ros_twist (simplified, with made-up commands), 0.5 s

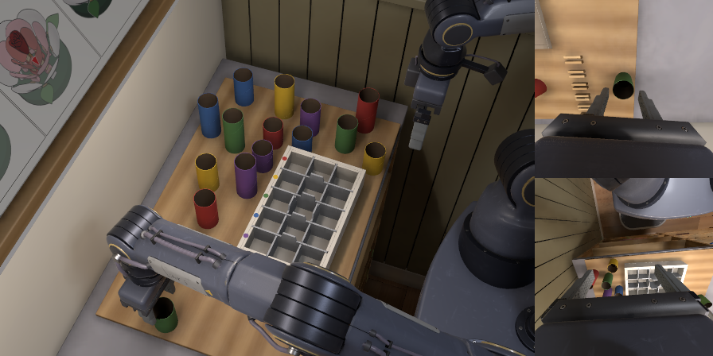R 260 -212 261, 0 0 -100, 1 100 0, 110. L 596 190 91, 0 0 -100, 10 99 0, 53. Base. Camera 235 605 1183, 21 -54 -82, -94 -34 -1

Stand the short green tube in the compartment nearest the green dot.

right_twist: {linear: {x: 0.000, y: 0.000, z: 0.000}, angular: {x: 0.00, y: 0.00, z: 0.00}}
right_gripper: {position: 0.110}
left_twist: {linear: {x: -0.001, y: 0.000, z: -0.053}, angular: {x: 0.00, y: 0.00, z: 0.00}}
left_gripper: {position: 0.053}
cmd_vel: {linear: {x: 0.000, y: 0.000}, angular: {z: 0.000}}
